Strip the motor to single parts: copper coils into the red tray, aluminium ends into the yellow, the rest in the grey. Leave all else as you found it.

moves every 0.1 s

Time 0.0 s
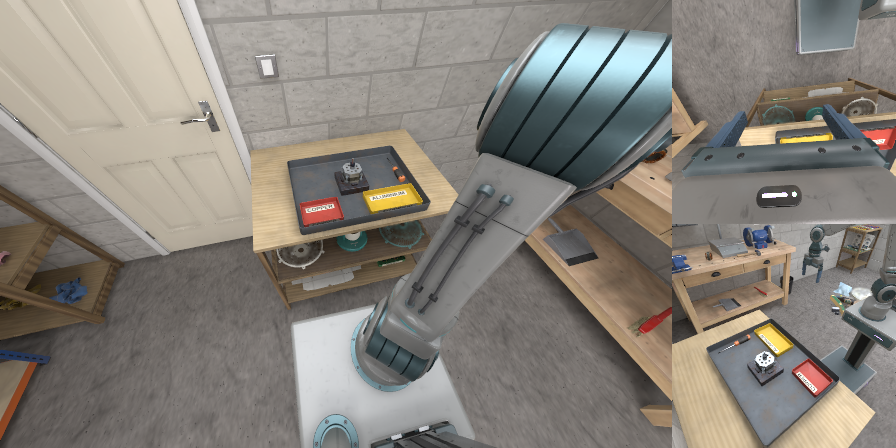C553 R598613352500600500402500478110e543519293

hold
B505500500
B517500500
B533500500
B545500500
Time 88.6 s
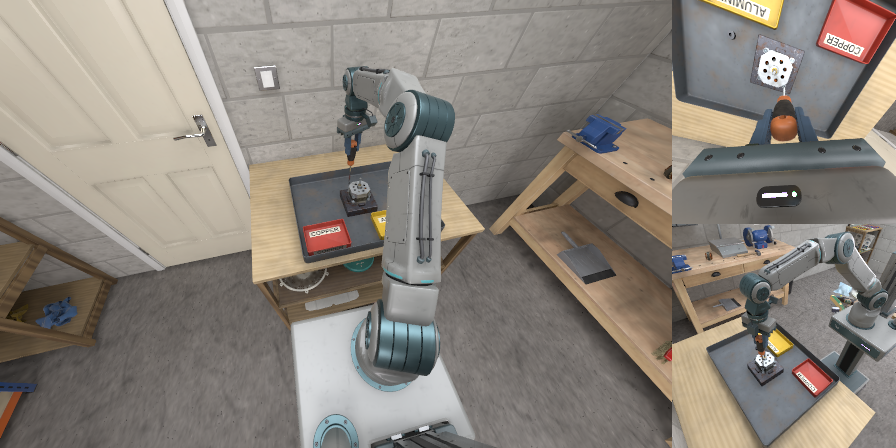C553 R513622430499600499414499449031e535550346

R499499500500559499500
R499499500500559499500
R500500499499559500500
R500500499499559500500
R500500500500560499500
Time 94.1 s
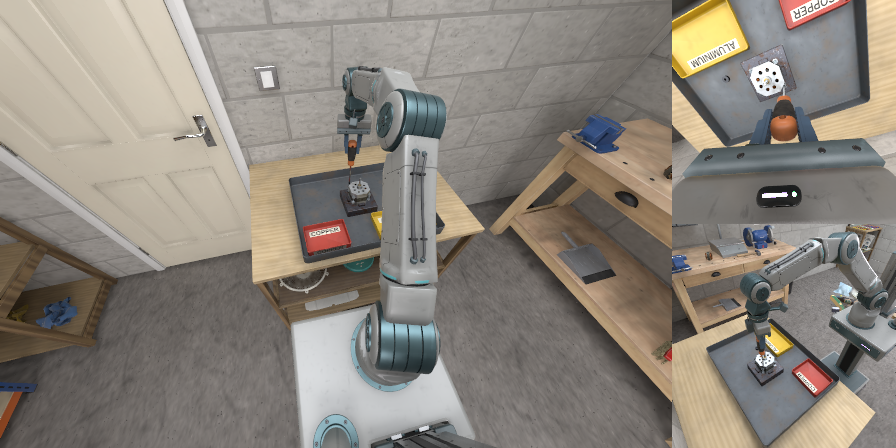C553 R513622430499600499401499513031e531549345

R500500500500560500500e491499499
R500500500500560500500
R500500500499559500500
R498499500499559500500
R499500500500559499500
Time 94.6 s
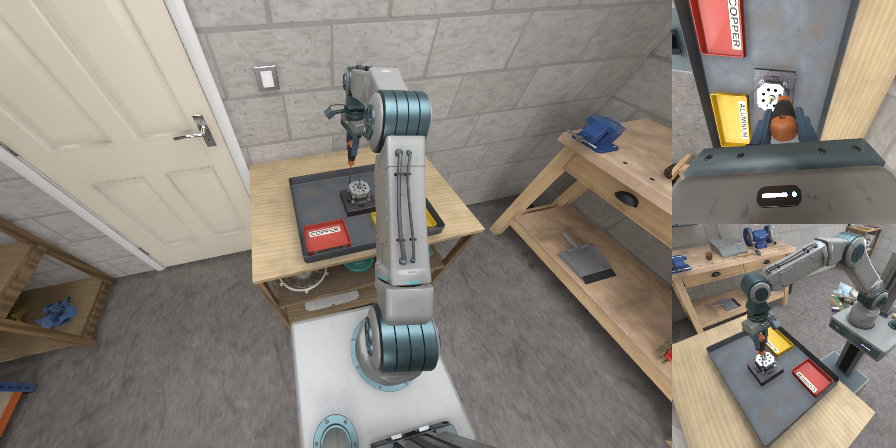C553 R512622430499600499469501595031e524548344

R500500500500559499500
R500500500500558500500
R500501501500548500500
R500502501499534499500
R500506500499519499500
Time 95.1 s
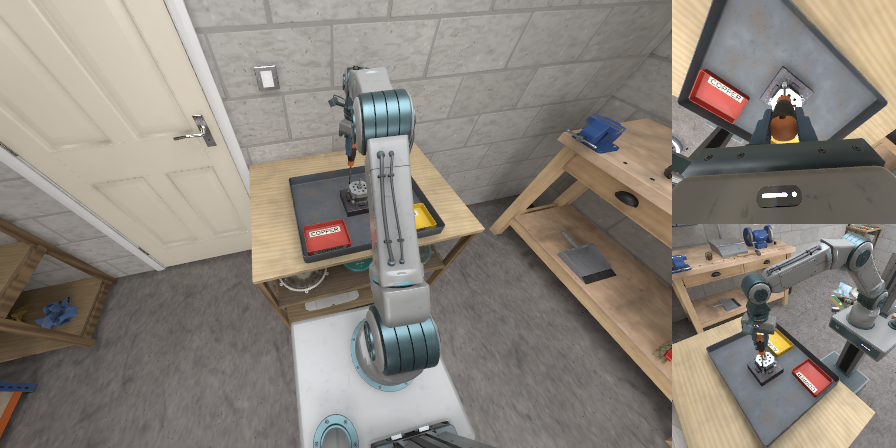C553 R512622430499600499558501581031e518548344

R500509500
R500507500
hold
hold
R500504499500475500500e509499501
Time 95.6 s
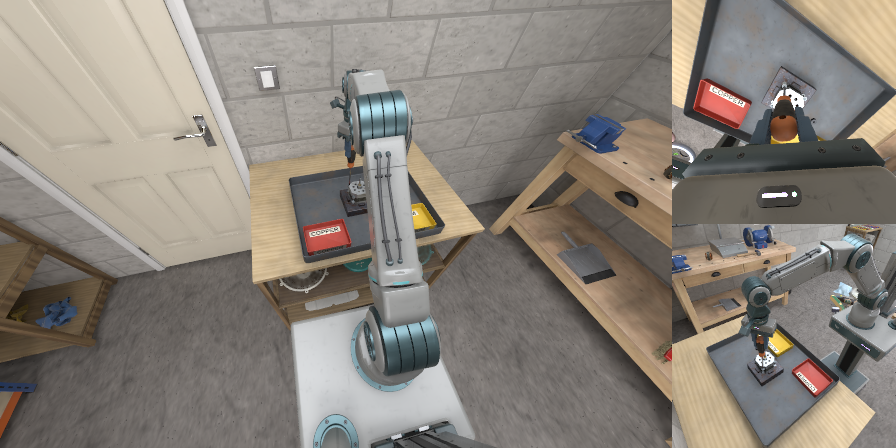C553 R512624430500600499563501578031e518549344

R500504499500450501500
R501504499500442501500
R501504500500441501500
R500504500500440501500
R500504500500440501500
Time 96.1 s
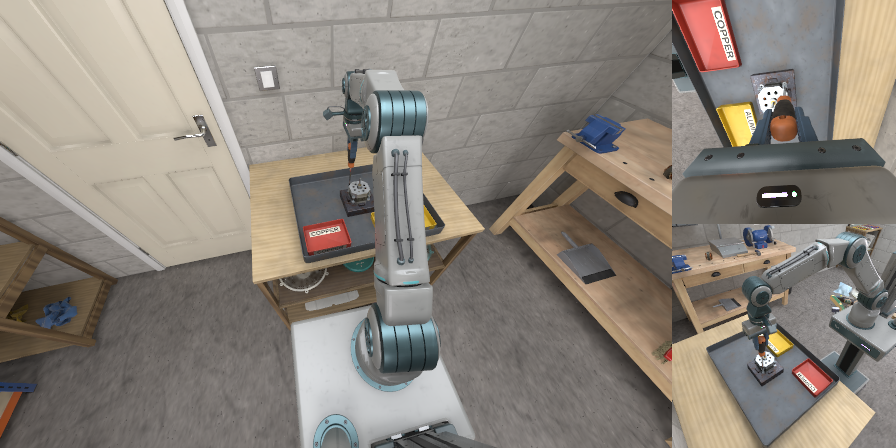C553 R512624430500600500478500598031e525548345

R500504500500440501500
R500504500500440501500
R500504501500440501500
R500504501500440501500
R500504500500440501500e516505504
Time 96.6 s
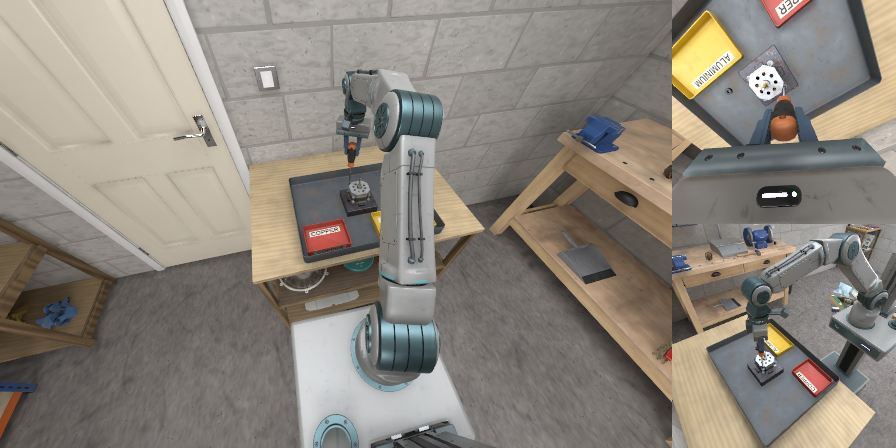C553 R513624430500600500401500513031e531549346

R500504500500440501500e517505504
R500504501499440501500e514507505
R500504501499440501500e513507505
R499504500500441501500e514507504
R499504500500441501500
